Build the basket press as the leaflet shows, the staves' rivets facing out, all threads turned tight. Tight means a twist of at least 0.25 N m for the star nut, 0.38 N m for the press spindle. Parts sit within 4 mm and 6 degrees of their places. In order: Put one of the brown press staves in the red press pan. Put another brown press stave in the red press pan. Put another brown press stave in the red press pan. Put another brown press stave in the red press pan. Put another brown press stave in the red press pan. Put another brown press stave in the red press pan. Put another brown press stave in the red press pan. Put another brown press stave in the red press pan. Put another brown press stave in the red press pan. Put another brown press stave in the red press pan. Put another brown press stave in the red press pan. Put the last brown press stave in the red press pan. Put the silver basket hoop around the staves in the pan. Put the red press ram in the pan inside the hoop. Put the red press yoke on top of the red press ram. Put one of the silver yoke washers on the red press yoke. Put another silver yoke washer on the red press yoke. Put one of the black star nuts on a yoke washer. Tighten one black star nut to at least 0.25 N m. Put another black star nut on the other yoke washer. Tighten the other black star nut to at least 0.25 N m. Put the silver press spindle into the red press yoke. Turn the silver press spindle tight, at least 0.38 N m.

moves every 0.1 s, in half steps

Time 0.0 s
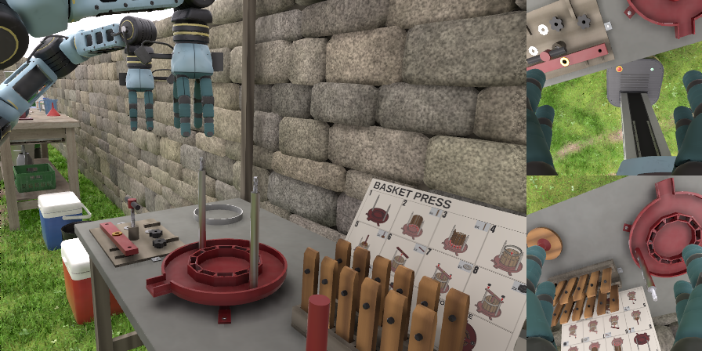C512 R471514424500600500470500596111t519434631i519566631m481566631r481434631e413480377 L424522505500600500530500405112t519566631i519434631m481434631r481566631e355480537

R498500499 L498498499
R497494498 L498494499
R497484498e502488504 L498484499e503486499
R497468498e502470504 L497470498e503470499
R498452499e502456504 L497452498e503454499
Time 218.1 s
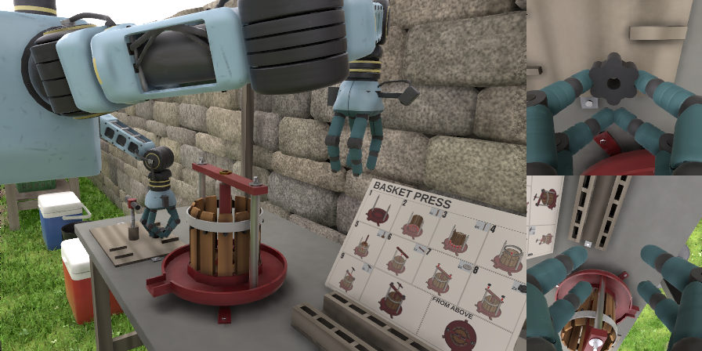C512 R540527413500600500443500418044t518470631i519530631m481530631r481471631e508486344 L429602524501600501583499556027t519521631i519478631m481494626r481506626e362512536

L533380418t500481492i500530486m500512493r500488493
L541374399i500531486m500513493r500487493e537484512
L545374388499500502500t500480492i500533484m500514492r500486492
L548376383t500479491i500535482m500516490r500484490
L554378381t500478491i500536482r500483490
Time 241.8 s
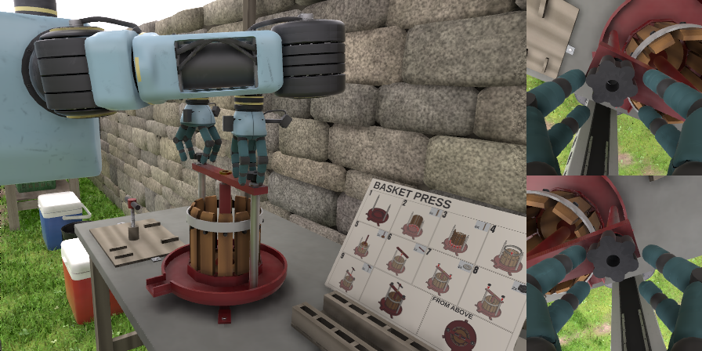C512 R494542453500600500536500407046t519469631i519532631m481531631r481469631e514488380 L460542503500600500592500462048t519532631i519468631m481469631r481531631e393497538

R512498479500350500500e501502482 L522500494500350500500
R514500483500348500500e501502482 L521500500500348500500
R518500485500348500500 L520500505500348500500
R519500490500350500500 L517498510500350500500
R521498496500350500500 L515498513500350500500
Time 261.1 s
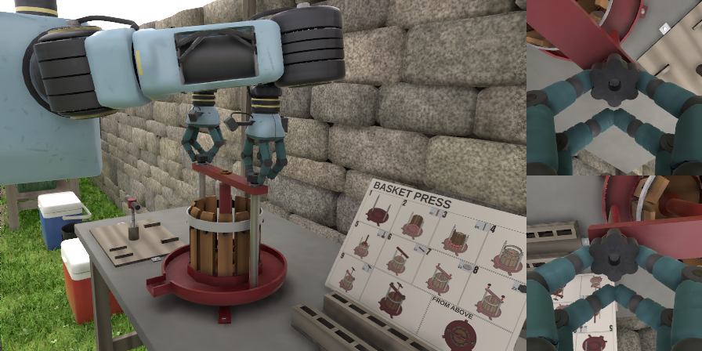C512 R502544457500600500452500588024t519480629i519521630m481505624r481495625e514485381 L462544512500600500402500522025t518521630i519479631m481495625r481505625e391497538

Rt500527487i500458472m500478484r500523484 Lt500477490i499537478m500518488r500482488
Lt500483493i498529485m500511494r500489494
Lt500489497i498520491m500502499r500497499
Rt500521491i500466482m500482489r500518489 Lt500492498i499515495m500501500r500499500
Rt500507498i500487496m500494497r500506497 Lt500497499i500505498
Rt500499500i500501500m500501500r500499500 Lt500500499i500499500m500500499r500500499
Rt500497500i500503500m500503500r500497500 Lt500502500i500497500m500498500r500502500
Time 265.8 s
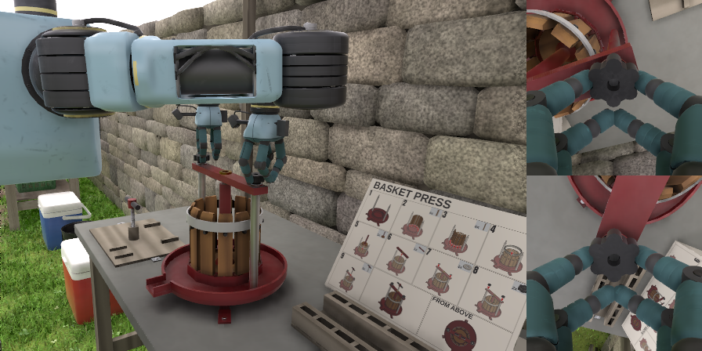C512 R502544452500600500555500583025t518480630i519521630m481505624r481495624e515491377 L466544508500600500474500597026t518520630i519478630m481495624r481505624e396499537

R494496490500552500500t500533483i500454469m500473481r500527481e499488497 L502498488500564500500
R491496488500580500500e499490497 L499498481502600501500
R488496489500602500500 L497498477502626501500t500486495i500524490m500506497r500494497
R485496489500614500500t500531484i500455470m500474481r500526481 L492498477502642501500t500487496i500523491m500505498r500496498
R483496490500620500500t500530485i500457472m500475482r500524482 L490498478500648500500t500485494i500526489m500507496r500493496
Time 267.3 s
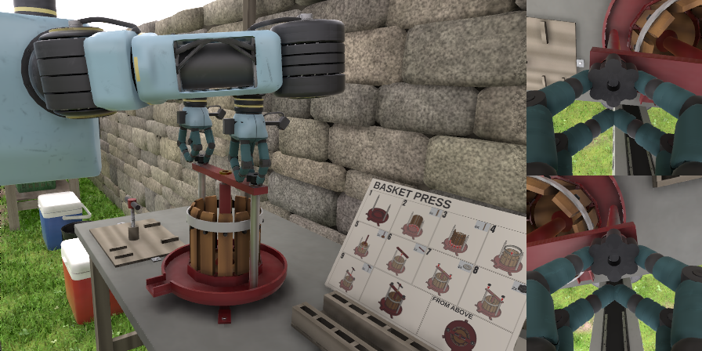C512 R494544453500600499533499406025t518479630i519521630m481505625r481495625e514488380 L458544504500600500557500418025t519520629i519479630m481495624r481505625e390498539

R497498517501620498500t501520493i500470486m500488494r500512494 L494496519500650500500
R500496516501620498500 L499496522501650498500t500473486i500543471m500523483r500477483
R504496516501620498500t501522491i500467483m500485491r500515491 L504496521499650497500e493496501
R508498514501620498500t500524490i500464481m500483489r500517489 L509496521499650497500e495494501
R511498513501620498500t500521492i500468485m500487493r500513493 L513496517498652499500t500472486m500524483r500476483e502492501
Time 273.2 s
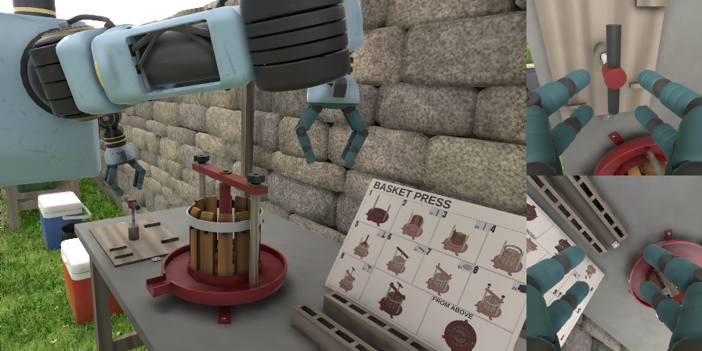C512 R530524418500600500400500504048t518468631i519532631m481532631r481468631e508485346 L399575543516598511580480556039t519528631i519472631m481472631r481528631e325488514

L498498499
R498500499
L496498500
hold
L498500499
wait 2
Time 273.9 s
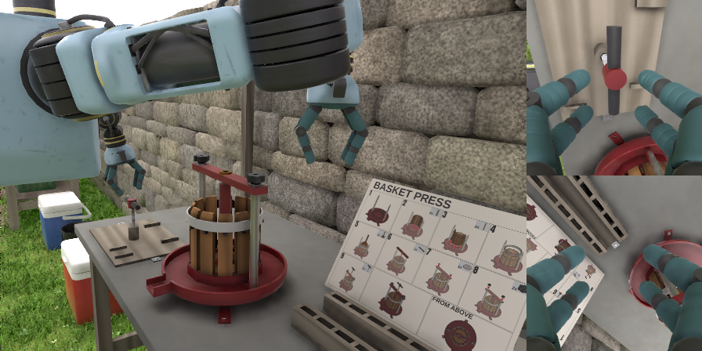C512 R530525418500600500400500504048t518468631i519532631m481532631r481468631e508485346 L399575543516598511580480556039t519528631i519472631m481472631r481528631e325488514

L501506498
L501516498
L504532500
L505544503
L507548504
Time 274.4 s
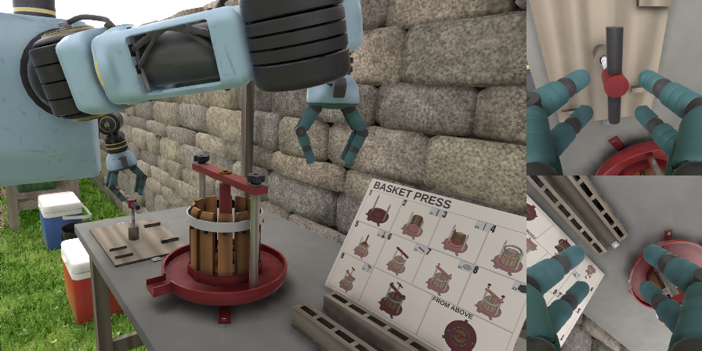C512 R530525418500600500400500504048t518468631i519532631m481532631r481468631e508485346 L400580544516598511580480556039t519528631i519472631m481472631r481528631e327489516

L507546504501498498500
L505538503
L504526500t500495500i500505500m500505500r500495500
L500514500
L501506498t500495500i500505500m500505500r500495500
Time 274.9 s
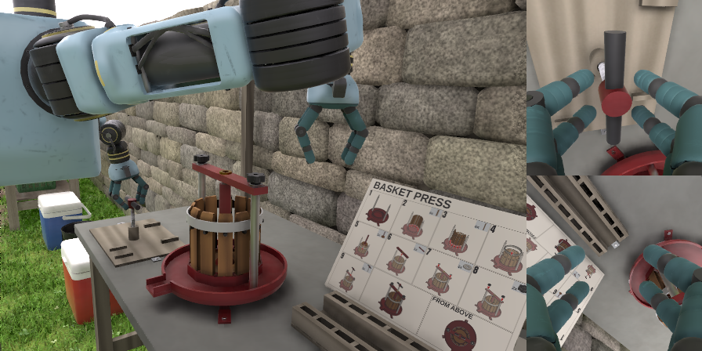C512 R530525418500600500400500504048t518468631i519532631m481532631r481468631e508485346 L401587545517598512580479557031t519524631i519476631m481476631r481524631e330491520

Lt500494500i500505500m500505500r500495500
Lt500495500i500505500m500505500r500495500
Lt500494500i500505500m500505500r500495500
Lt500494500i500505500m500505500r500495500
Lt500494500i500505500m500505500r500495500
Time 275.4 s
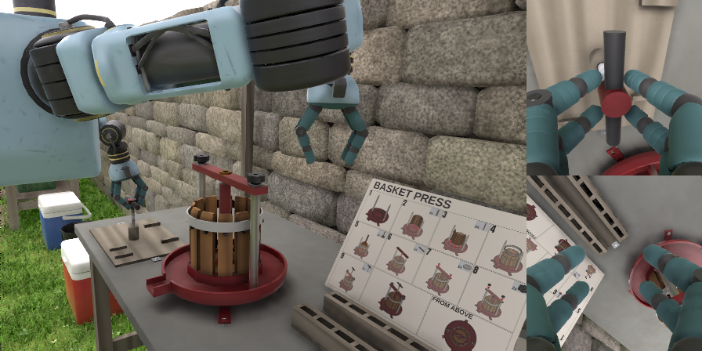C512 R530525418500600500400500504048t518468631i519532631m481532631r481468631e508485346 L401587545517598512580479557016t519515631i519483631m481483631r481517631e330491520

Lt500494500i500505500m500505500r500495500
Lt500499500i500505500m500505500r500495500
Li500500499m500501500r500498500
Lt500491496i500513495m500512495r500489495
Lt500482492i500524489m500523489r500478489
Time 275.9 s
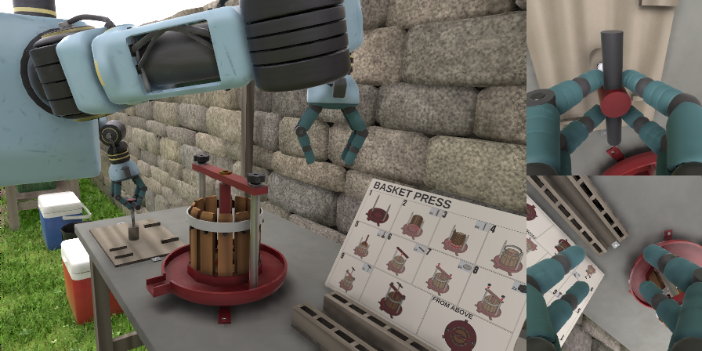C512 R530525418500600500400500504048t518468631i519532631m481532631r481468631e508485346 L401587545517598512580479557011t519512631i519485631m481486631r481513631e330491520

Lt500478488i500532482m500531482r500470482
Lt500479489r500471483
hold
L499496497r500472484
L499482497
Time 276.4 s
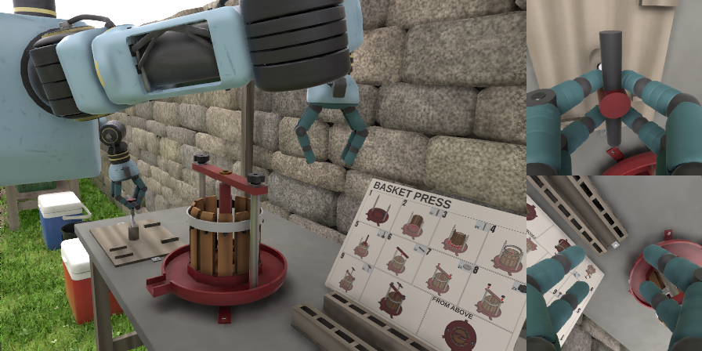C512 R530525418500600500400500504048t518468631i519532631m481532631r481468631e508485346 L401587545517598512580479557009t519511630i519486631m481487631r481512630e330491520

L498462499
L498434499
L499412497e470488467
L506394494e473494466
L517388491
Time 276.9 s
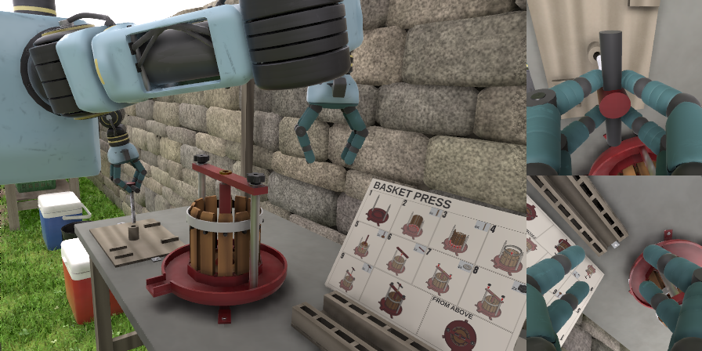C512 R530525418500600500400500504048t518468631i519532631m481532631r481468631e508485346 L402572544517598512580479557009t519511630i519486631m481487631r481512630e326489515

L547382478
L579376467
L604372455
L617370449
L620370446
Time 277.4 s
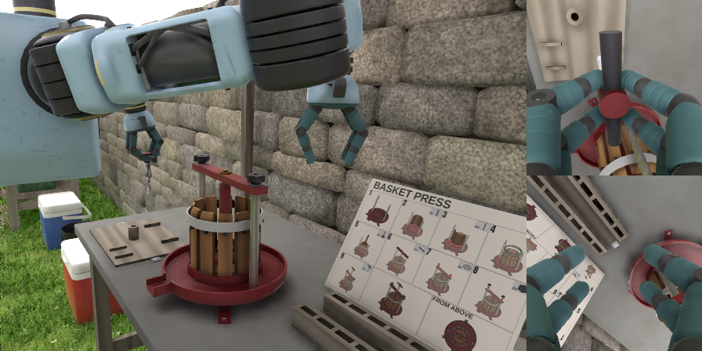C512 R530525418500600500400500504048t518468631i519532631m481532631r481468631e508485346 L419547537517598512580479557009t519511630i519486631m481487631r481512630e331491521

L621370440
L617370431
L615372423e660490570
L614372417
L611374414
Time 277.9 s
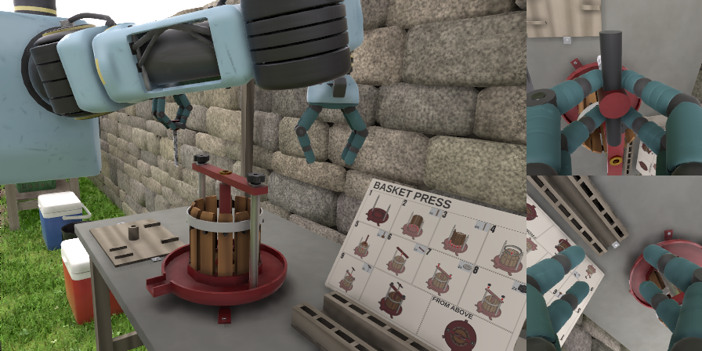C512 R530525418500600500400500504048t518468631i519532631m481532631r481468631e508485346 L443521523517598512580480557009t519511630i519486631m481487631r481512630e360492537

L608384407e673446516
L607400397e658422493
L605430380e648416474
L604460366e639416457
L603494359e636430444
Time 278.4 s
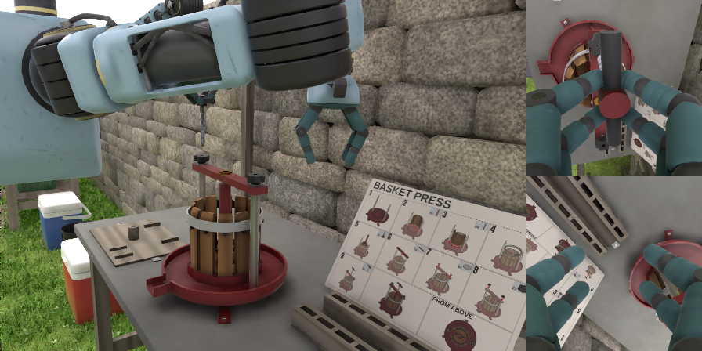C512 R530525418500600500400500504048t518468631i519532631m481532631r481468631e508485346 L465505500516598512580480557009t519511630i519486631m481487631r481512630e393478536

L601516362t500481490m500530482e631452436
L585526387e610474441
R497498501 L564524417e580490453
L535520451
L515514478
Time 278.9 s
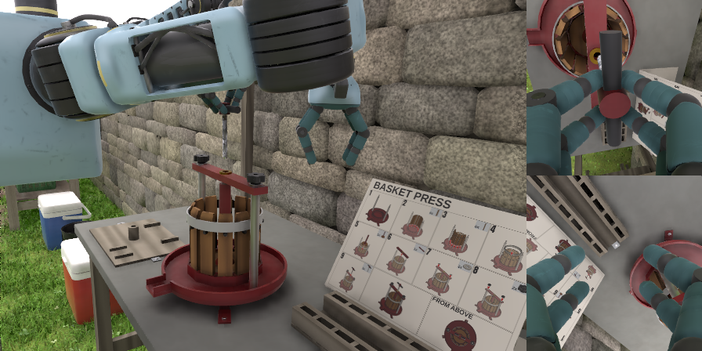C512 R530525418500600500400500504048t518468631i519532631m481532631r481468631e508485346 L479509481516598513580480557009t519511630i519486631m481487631r481512630e414471525

hold
L498504499
hold
hold
hold
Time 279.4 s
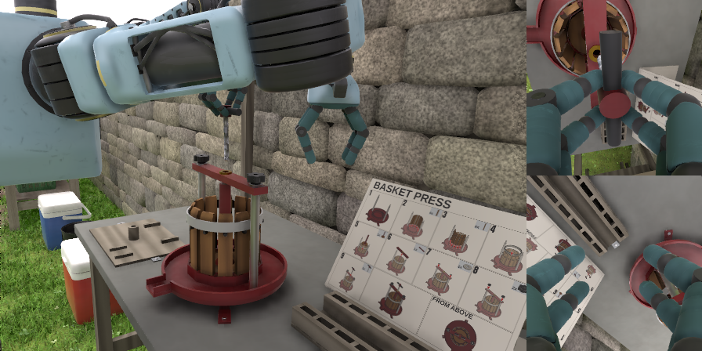C512 R530525418500600500400500504048t518468631i519532631m481532631r481468631e508485346 L480510480517598512580479557009t519511630i519486631m481487631r481512630e415471524

hold
hold
L495498501
L494498503
hold
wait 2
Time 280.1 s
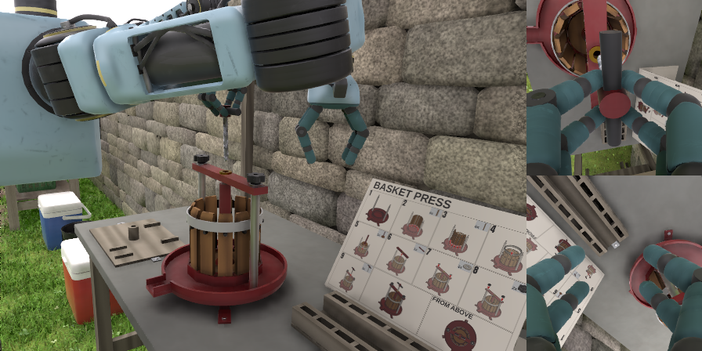C512 R530525418500600500400500504048t518468631i519532631m481532631r481468631e508485346 L479510481517598512580479557009t519511630i519486631m481487631r481512630e414472525

hold
L497504501500502500500
L497508501499502502500
L498518499498504503500
L498524499498504503500t500481491i500532481
L498526499498504503500
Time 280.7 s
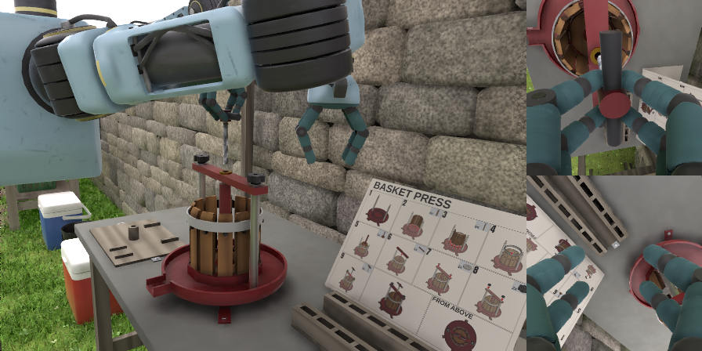C512 R530525418500600500400500504048t518468631i519532631m481532631r481468631e508485346 L480514481516598511581481555009t519511630i519486631m481487631r481512630e415473525

L497526501
L497524501499502502500
L497522501
L497516501
L497512501
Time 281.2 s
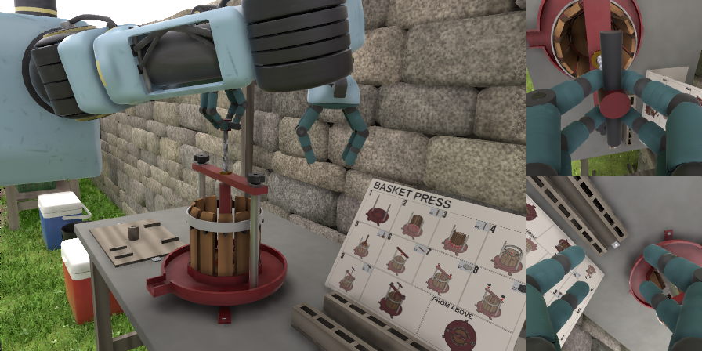C512 R530525418500600500400500504048t518468631i519532631m481532631r481468631e508485346 L480518481515598510582482554009t519511631i519486631m481487631r481512630e415475526

hold
hold
hold
L495500501500526500500
L495500501500556500500
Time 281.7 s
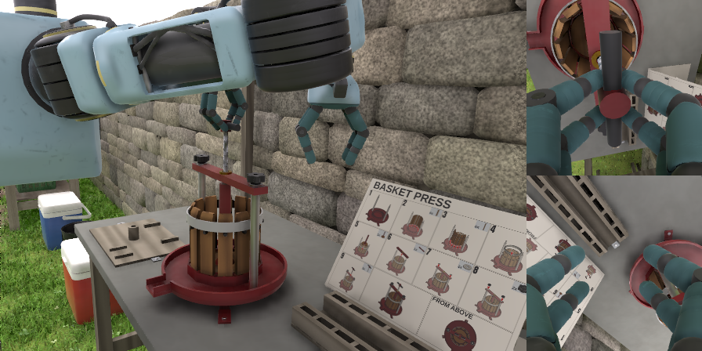C512 R530525418500600500400500504048t518468631i519532631m481532631r481468631e508485346 L480519481515598509586482549009t519511631i519486631m481487631r481512630e415476526

L495500501500588500500
L496500502500608500500
L496500502500622500500
L496500502500626500500
L496502502500628500500
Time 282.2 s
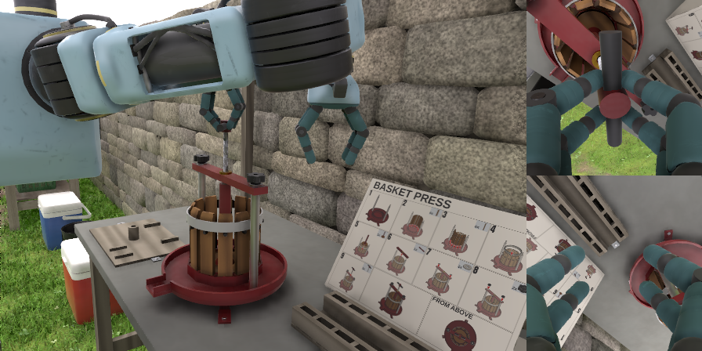C512 R530525418500600500400500504048t518468631i519532631m481532631r481468631e508485346 L480519481517599496595483475009t519511631i519486631m481487631r481512630e412481529

L496502502500626500500
L496500502500616500500
L496502502498600499500t500486494i500525487m500524487r500478489
L496502502498566499500t500495498i500509497m500508497r500492497
Lt500501500i500499500m500499500r500501500
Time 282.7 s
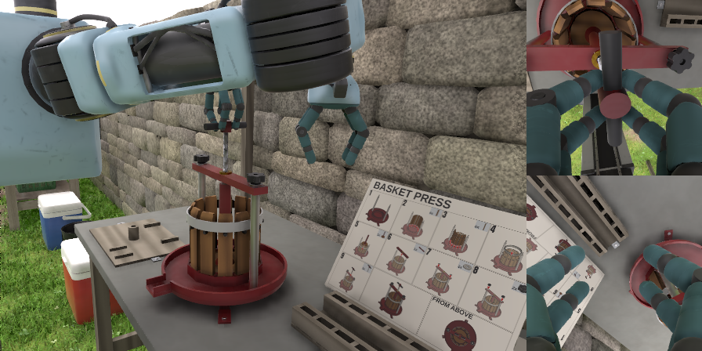C512 R530525418500600500400500504048t518468631i519532631m481532631r481468631e508485346 L480519481510598485557482420011t519512631i519485631m481487631r481514631e413485530

L497502501501514498500t500503500i500497500m500497500r500503500
Lt500505500i500495500m500495500r500504500
Lt500514500i500488500m500487500r500512500
L497498501500500500500t500512500i500491500m500490500r500512500
Lr500507500
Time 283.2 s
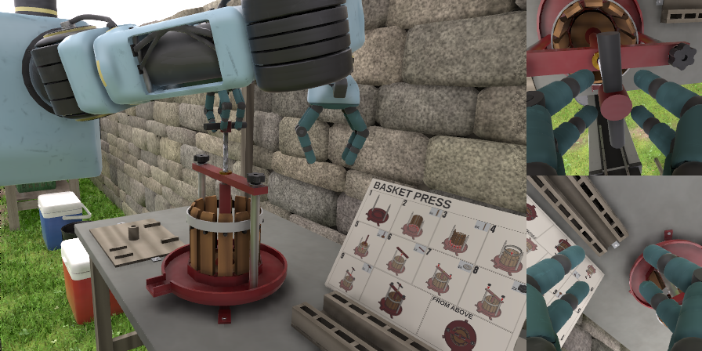C512 R530525418500600500400500504048t518468631i519532631m481532631r481468631e508485346 L480520481510598485554482418034t519525631i519475631m481476631r481526631e413486530

Lt500502500i500499500
hold
L496496500
L495486501
L494472503502500501500e503478495
L496454502510498506500
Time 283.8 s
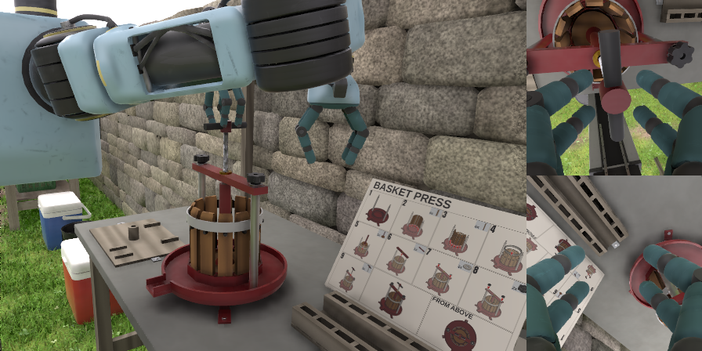C512 R530525418500600500400500504048t518468631i519532631m481532631r481468631e508485346 L479517481509599486554483418036t519526631i519474631m481474631r481526631e413484530

L498444499520496514500
L502446497523496516500
L500456496522496515500e533450461
L499472497515496511500e520464472
L498484499509498505500
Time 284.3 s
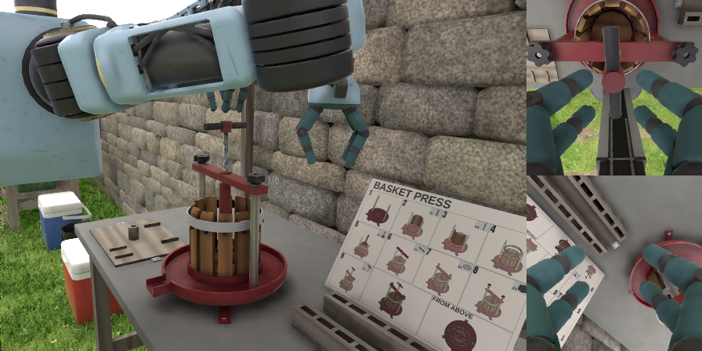C512 R530525418500600500400500504048t518468631i519532631m481532631r481468631e508485346 L480508481500600499557499418036t519526631i519474631m481474631r481526631e418475523

hold
hold
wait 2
L496500500
hold
Lt500494502i500502502m500502503r500496502
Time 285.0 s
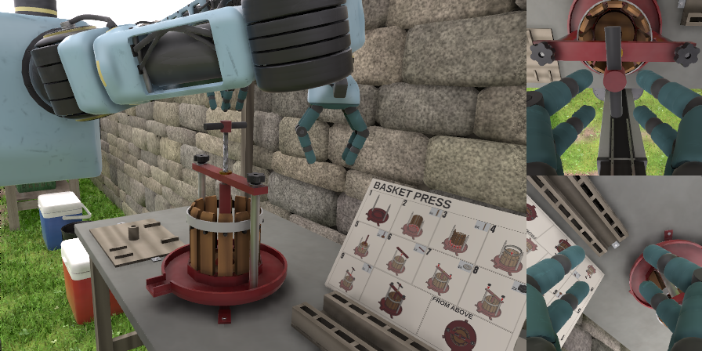C512 R530525418500600500400500504048t518468631i519532631m481532631r481468631e508485346 L480508481500600500557500418035t519526631i519474631m481474631r481526631e419474522

Lt500474502i500505506m500507506r500493506
Lt500455496i500512508m500511508r500488508
Lt500449486i500513506m500515505r500487506
Lt500463485i500511503m500509503
Lt500475485m500506501
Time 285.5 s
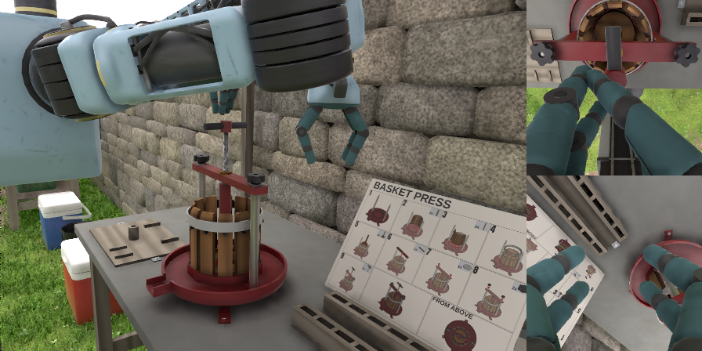C512 R530525418500600500400500504048t518468631i519532631m481532631r481468631e508485346 L480508481500600500557500418000t519482630i519471641m481487639r481513639e419474522

Lt500486490i500509500m500504500
Lt498492493i500516498m500502498r500498498
Lt494502498i500518491m500502491r500499490
Lt487512501i500517477m500499477r500498477
Lt485519502i500512467m500500470r500502470
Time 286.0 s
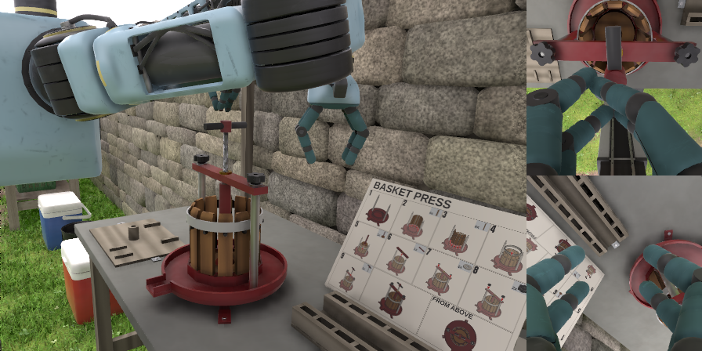C512 R530525418500600500400500504048t518468631i519532631m481532631r481468631e508485346 L480508481500600500557500418000t510489630i519480631m481492626r481508626e419474522

Lt490514501m500496475r500504478
Lt495509501i500504484
Lt498501499i500498495r500503496
Li500500497m500498497r500503497
L497500498t499498500i500500497r500501497
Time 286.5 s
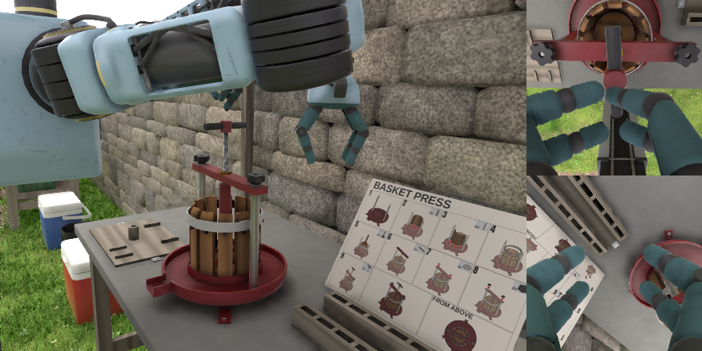C512 R530525418500600500400500504048t518468631i519532631m481532631r481468631e508485346 L480508481500600500557500418000t503500631i519485609m481488606r481513608e419474522

L493504489i500501497r500500497e499492497
L489512475i500501498r500500498e499484495
L483524453t499501501e502484492
L477534436i500501499
L479542444
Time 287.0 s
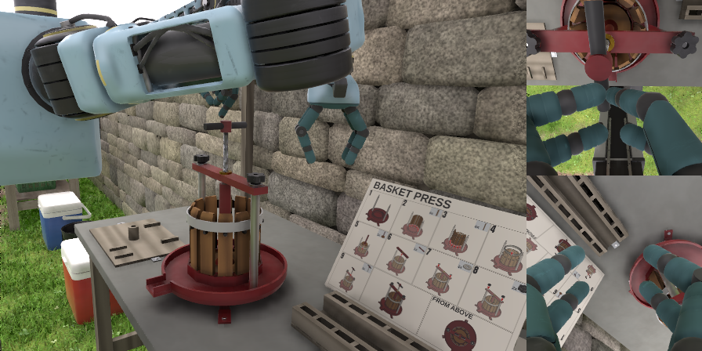C512 R530525418500600500400500504048t518468631i519532631m481532631r481468631e508485346 L477512473500600501557501418000t501500632i519487606m481487605r481513606e419471521

L484544463
L491540483
L491530495
L481518505
L465508517
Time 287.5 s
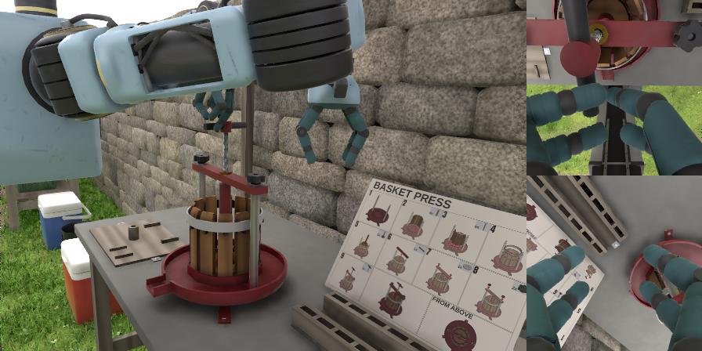C512 R530525418500600500400500504048t518468631i519532631m481532631r481468631e508485346 L475519471500600500557500418000t501500632i519487606m481487605r481513606e420474522

L454502541
L449500565
L468502585t500498499
L494502596t500497499
L530502589t500496499
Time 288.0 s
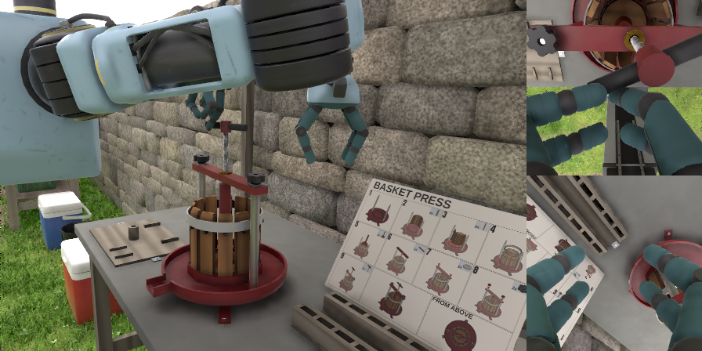C512 R530524418500600500400500504048t518468631i519532631m481532631r481468631e508485346 L470519485500600500557500418000t501502633i519487606m481487605r481513606e410476530

L561502571t500495499
L582502538t500496499
L592502504
L584502465t500499499
L567502435
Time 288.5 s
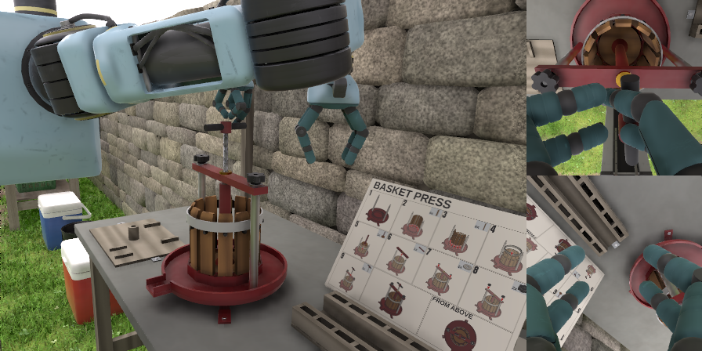C512 R530525418500600500400500504048t518468631i519532631m481532631r481468631e508485346 L486519488499600500557500418000t501494630i519487606m481487605r481513606e418477524

L533502413t500501500
L500500403t500503501
L463500412t500504502
L432500429t500505502e486488508
L411500463t499506502
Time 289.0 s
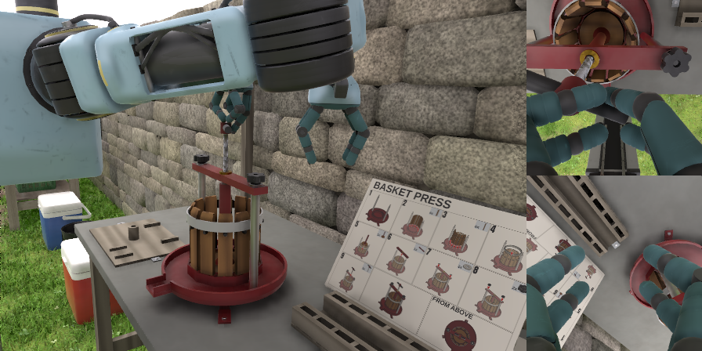C512 R530525418500600500400500504048t518468631i519532631m481532631r481468631e508485346 L483520471500600501557500418000t502497632i519487606m481487605r481513606e424476519

L401500496t499506502
L409500535t499504501
L426500566t499502500
L459500587t499499499
L494502596t499498499
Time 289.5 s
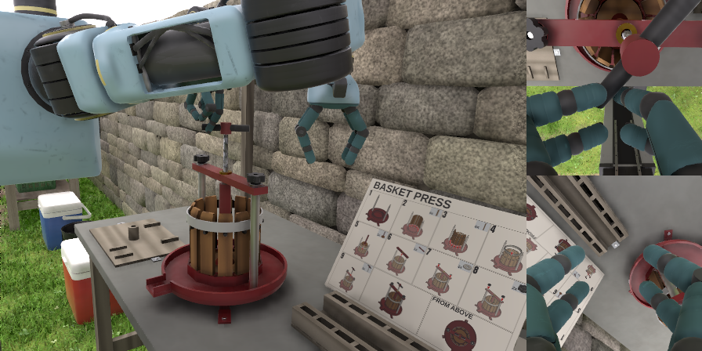C512 R530524418500600500400500504048t518468631i519532631m481532631r481468631e508485346 L469520481501600500557499418003t501506634i519487606m481487605r481513606e411476529

L531502587
L562502570t499497499
L582502538t499496498
L594502505t499495498
L584502465t499496498
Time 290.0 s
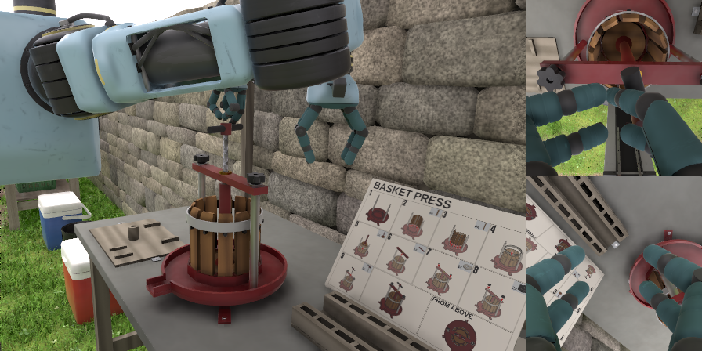C512 R530525418500600500400500504048t518468631i519532631m481532631r481468631e508485346 L483520490499600500557500418000t501498632i519487606m481487605r481513606e415478527

L567502435t499498499
L533502413
L500500403t499503501
L463500412
L432500429e490490506
